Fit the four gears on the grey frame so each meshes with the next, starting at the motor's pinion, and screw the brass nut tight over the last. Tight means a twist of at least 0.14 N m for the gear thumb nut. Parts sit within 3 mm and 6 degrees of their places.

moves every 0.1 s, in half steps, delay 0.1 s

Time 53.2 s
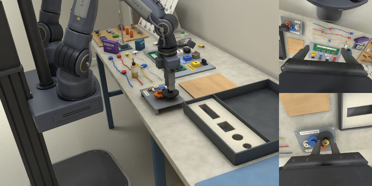C528 R513634507500600500537500407032e460522529 L479569587500600500454500589110e407519616

R500498500500394500500
R498498500500396500500
R498498500500396500500
R498498501500396500500
R498498501500396500500
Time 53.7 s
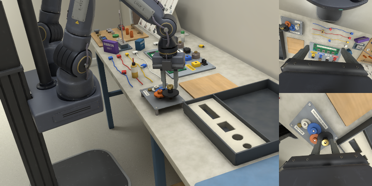C528 R513634507500600500598500483032e458520514 L479570587500600500454500589110e407519616

R498498500500396500500
R498498500500396500500
R498498501500396500500
R498498501500394500500
R498498501500398500500
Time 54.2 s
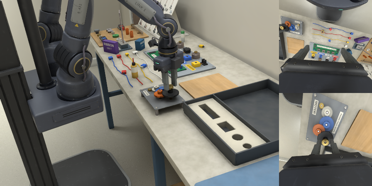C528 R513634507500600499568500574032e457520506 L479570587500600500454500589110e407519616

R496498501500396502500
R496498501500396502500
R498498500500396500500
R498498500500396500500
R498498501500394500500
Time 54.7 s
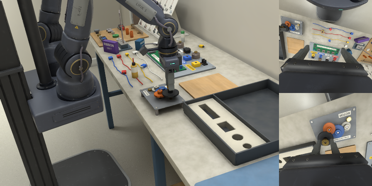C528 R513634507500600500476500597032e456521501 L479570587500600500454500589110e407519616

R498498501500394500500
R498498500500394500500
R498498501500394500500
R498498501500396500500
R498498500500396500500
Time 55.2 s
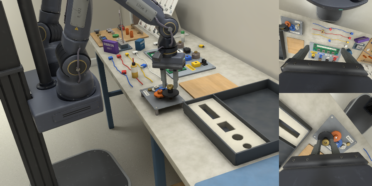C528 R513634507500600500405500531032e456521498 L479570587500600500454500589110e407519616

R498498500500394500500
R498498501500394500500
R498498501500396500500
R498498501500394500500
R498498500500396500500
